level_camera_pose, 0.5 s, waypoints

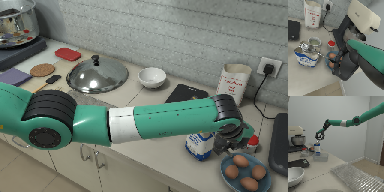R 264 592 462, -7 100 5, 90 4 43, 0, tips 25 43 133, 28 67 135, 9 55 88. Camera 754, 0 63 78, 100 -1 0
R566648365493600505590504543000t500500500i500500500m500500500

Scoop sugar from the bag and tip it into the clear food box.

R565648365492599508592504540000t501504498i500498499
